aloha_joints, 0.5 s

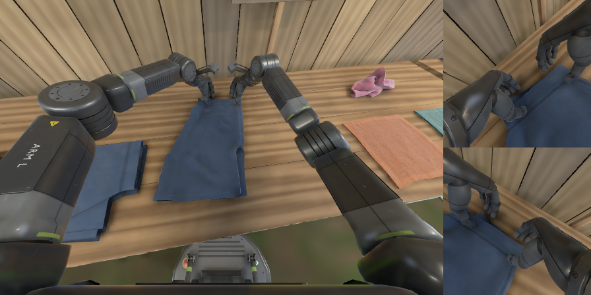R joints 77 7 -42 48 47 -67 17, 722 -59 823, -9 23 -97, 98 22 -4, 44, tips 15 17 124, 21 76 126, 4 76 126, -12 77 121, -27 78 109. L joints 98 14 -100 48 91 -44 30, 726 53 823, -6 -21 -97, -98 19 2, 43, tips 15 -18 124, 21 -76 125, 4 -76 125, -12 -77 122, -28 -78 109. Torso joints 193. Base. Head 0 47. Camera 147 0 1264, 56 0 -83, 0 -100 0
[1.703, 0.240, -1.749, 0.844, 1.582, -0.764, 0.526, 0.45, 0.015, -0.018, 0.124, 0.021, -0.076, 0.125, 0.004, -0.076, 0.125, -0.012, -0.077, 0.122, -0.028, -0.078, 0.109, 1.336, 0.130, -0.727, 0.837, 0.817, -1.169, 0.290, 0.45, 0.015, 0.017, 0.124, 0.021, 0.076, 0.126, 0.004, 0.076, 0.126, -0.012, 0.077, 0.121, -0.027, 0.078, 0.109, 0.193, 0.000, 0.000, 0.000, -0.001, 0.822]

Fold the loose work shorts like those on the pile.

[1.695, 0.242, -1.750, 0.847, 1.574, -0.754, 0.532, 0.45, 0.015, -0.018, 0.124, 0.021, -0.076, 0.125, 0.004, -0.076, 0.125, -0.012, -0.076, 0.122, -0.027, -0.078, 0.109, 1.326, 0.130, -0.729, 0.842, 0.813, -1.161, 0.293, 0.46, 0.015, 0.017, 0.124, 0.021, 0.076, 0.126, 0.004, 0.076, 0.126, -0.012, 0.077, 0.122, -0.027, 0.079, 0.109, 0.193, 0.000, 0.000, 0.000, 0.001, 0.821]
